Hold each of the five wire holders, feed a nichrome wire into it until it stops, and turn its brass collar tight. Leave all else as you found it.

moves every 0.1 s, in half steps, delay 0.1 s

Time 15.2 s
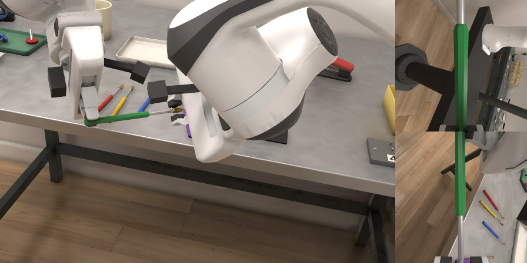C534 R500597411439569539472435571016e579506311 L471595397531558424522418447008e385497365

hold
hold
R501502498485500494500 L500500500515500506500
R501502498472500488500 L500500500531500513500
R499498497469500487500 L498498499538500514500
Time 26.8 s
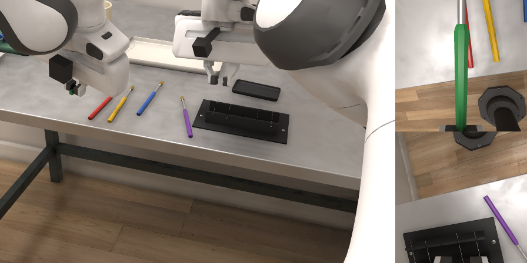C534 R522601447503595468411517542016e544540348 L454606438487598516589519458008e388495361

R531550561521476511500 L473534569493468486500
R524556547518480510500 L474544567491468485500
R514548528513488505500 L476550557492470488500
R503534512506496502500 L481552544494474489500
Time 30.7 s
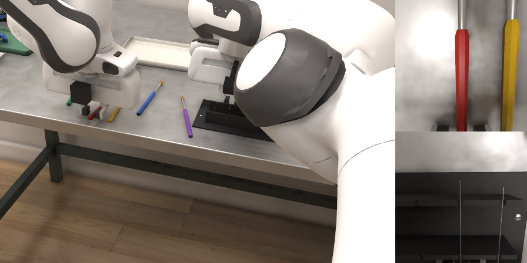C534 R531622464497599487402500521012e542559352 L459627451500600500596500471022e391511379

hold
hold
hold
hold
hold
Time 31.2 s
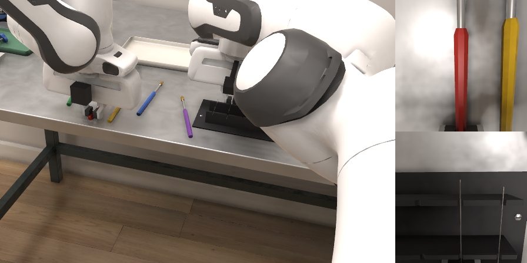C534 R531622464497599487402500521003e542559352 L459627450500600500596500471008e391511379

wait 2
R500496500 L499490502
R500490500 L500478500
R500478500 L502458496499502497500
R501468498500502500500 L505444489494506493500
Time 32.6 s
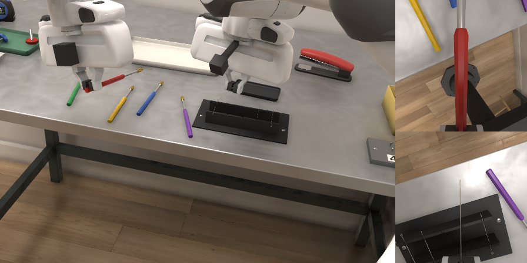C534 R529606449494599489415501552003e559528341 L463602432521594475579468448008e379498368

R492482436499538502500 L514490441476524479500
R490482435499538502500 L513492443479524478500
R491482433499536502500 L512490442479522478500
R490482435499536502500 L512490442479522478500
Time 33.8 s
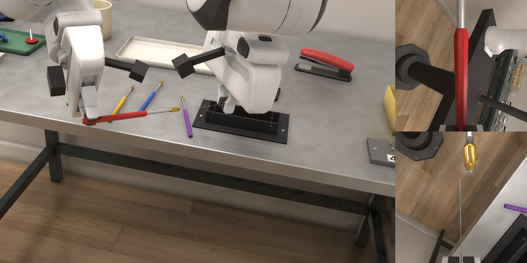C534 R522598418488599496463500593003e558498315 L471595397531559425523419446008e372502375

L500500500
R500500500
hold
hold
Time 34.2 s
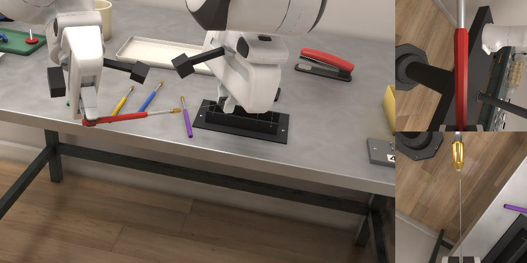C534 R522598418488599495463500593003e558498315 L471595397531558424522418447008e371503376

R496500498
R495500496
hold
hold
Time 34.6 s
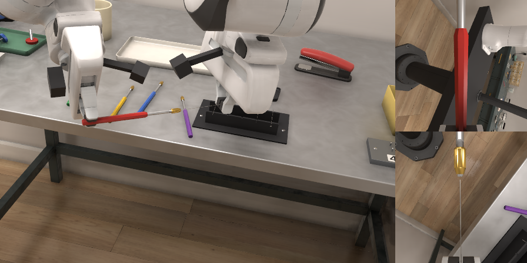C534 R521598418488599495463500593003e557498315 L470595397531558424522418447008e371503376

hold
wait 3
R500500500500502500500
hold
hold
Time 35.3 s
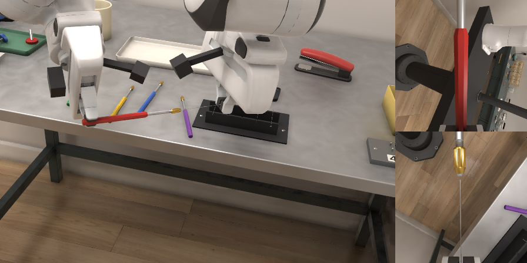C534 R522598418488599496464500593003e557498315 L470595397531558424522418446008e371503376

R498500499
R496500498
R494500498
hold
R498500499
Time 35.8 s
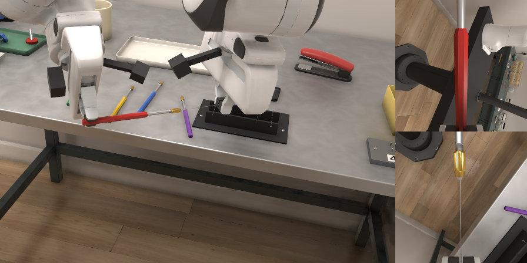C534 R521598417488599496464500593003e557498315 L470595397531558424522418447008e371503376

R498500499
hold
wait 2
R496500498
R494500498
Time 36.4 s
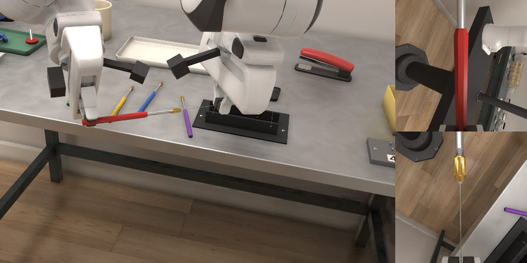C534 R520598417488599496464500593003e557498315 L470595397531558424522418447008e371503376

R493500497
R493500497
R492500499
R494500500
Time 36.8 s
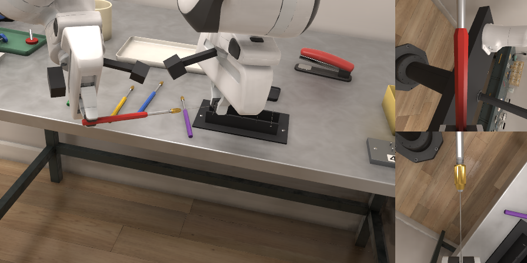C534 R519598417488599496464500593003e556498314 L471595397531558424522418446008e371503376

R496500498
L500500500
R498500499
hold
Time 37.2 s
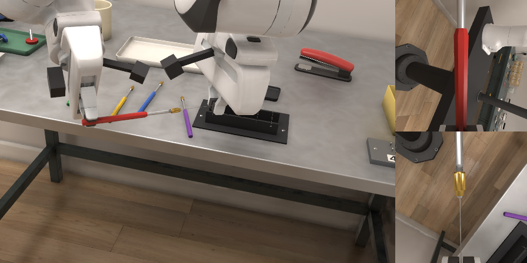C534 R518598416488599496464500593003e556498314 L470595397531558424522418446008e371503376

hold
R498500499500500500513
hold
hold
R500500500
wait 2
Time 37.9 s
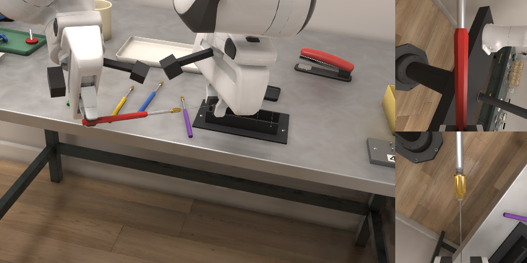C534 R518598416488599496464500593016e556498314 L470595397531558424522418446008e371503376

R498500499503500503500
R494500498506498507500
R488500497512496512500
R480500496518496519500
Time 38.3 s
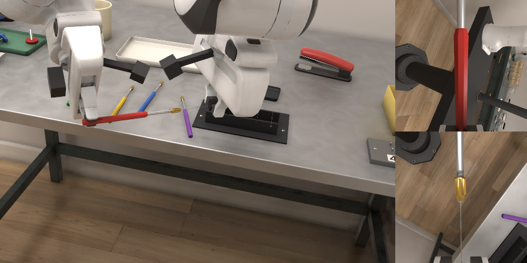C534 R517598416486599498463497593016e556497313 L471595397531558424522418447008e371503376

R475500492521496522500
R472500490523496523500
R469500491525494524500e531502487
R469500491522494525500
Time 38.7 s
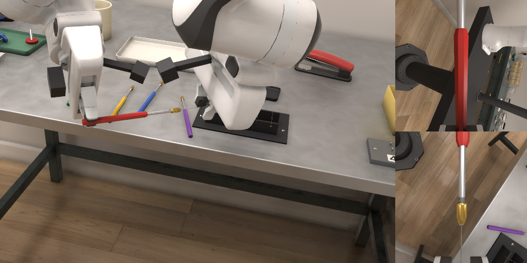C534 R512598414470595513462476589016e559495309 L470595397531558424522418447008e371503376

R472502490522496525500
R470502489522496525500
R469500491522494525500
R473500493522494525500
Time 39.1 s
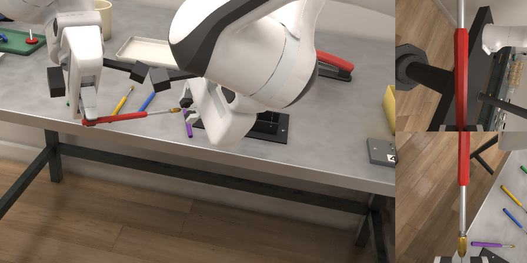C534 R505597412453584528465454581016e569498309 L470595397531558424522418446008e371503376

R477500493519496521500
R484500496515496515500
R490500498509498510500
hold
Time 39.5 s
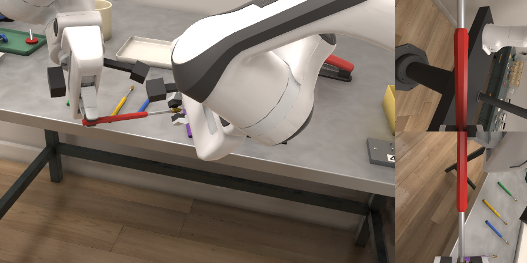C534 R500597411441572537470438573016e581507311 L471595397531558424522418446008e371503376

hold
hold
R498500499500498500484
hold
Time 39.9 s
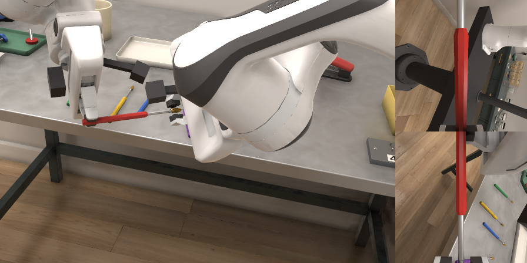C534 R500597411439569538472436571016e583509311 L471595397531558424522418446008e371503376

R500500500
hold
hold
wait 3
R500502500487500495500 L500500500515500506500
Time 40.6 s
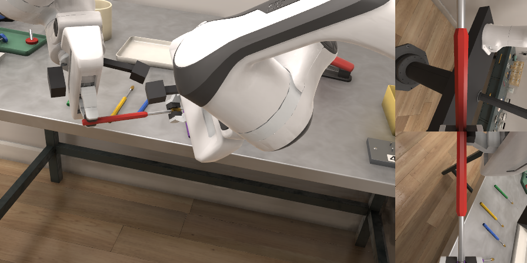C534 R499597411439569538471436571007e583509311 L471595397531558424522418447008e371503376

R501502498472500488500 L499500502529500512500
R502500496469500487500 L498498499538500514500
R503500499469500485500 L500500500538500514500
R503500497469500485500 L500500500535502515500
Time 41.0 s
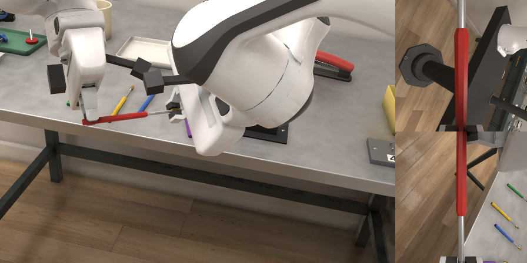C534 R499598410443578525468450580007e576504311 L470595397527573437528431433008e374497368

R502500496471502486500 L498500499535502515500
R501502498471502486500 L499500502535502515500
R501500498471500488500 L500500500535500515500
R501500498471500488500 L500500500535500515500
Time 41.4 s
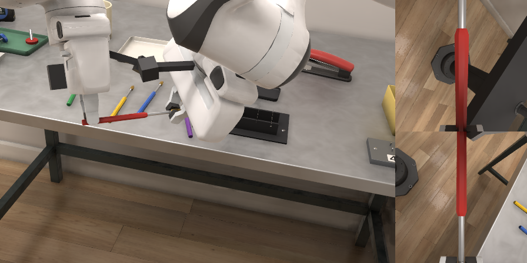C534 R500598410452588505464475590007e567500312 L470596397518589459534455417008e379490355

R502500496471500488500 L500500500535502515500
R501500498471500488500 L499500502535502515500
R501500498471500488500 L499500502535500515500
R501498498471500488500 L500500500535500515500
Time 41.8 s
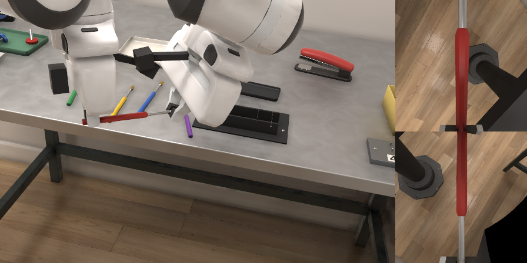C534 R500598409460590486463497593007e563502317 L470596397508598482537480409008e383487344

R501500498471500488500 L500500500535500515500
R501500498469500487500 L499502502533500514500
R502500496469500487500 L499500502533502514500
R502500496471500488500 L499500502533502514500
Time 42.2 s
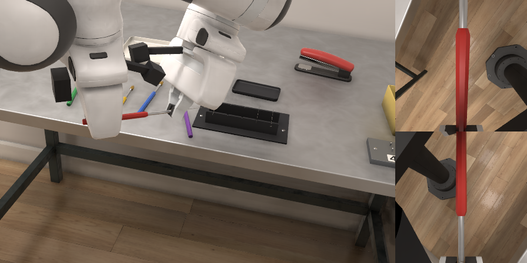C534 R500598408470587462464526589007e560508325 L470596397495599513538514408008e384486338

R502500496471500488500 L500500500536500513500
R499500497469500487500 L497502501534500512500
R499500497468500489500 L498500499533500514500
R501500498468500489500 L500500500533500514500
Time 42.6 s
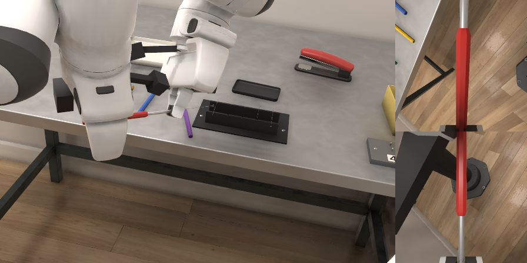C534 R501597408478579442468550580007e556517334 L470596398485591539534542416008e386486338

R503500499468500489500 L502500501535500515500
R501500498469500487500 L499500502536500513500
R502500496472500488510 L499500502532502511500
R499500497483500495509 L500498500518502508500
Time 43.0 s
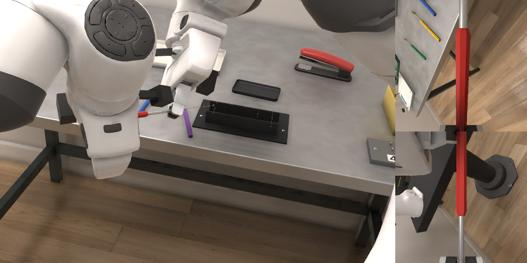C534 R501597407485564425474571566007e549529343 L470596398475575562528567431008e389488342

L500498500506500502500
hold
hold
hold
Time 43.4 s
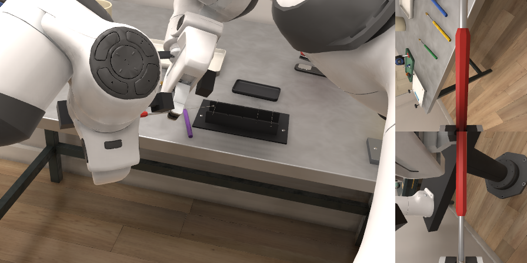C534 R501597407487559420476576560016e547534346 L470595398472568568525573437008e390489343

R500500500502500501500 L500500500498500499500
R500502500513500505500 L501502498485500494500
R499502502528500512500 L501502498472500488500
R501500503536500513500 L501500498467500486500
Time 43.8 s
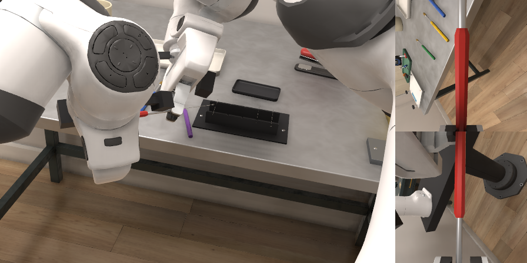C534 R501597407486561422474574563016e548532344 L470596398474572565527570434008e389488342

R498500504536500513500 L498500499465500485500
R500500504535502515500 L498500499465500485500
R501500503535502515500 L502500501465500485500
R501500503537502516500 L502502501467500486500
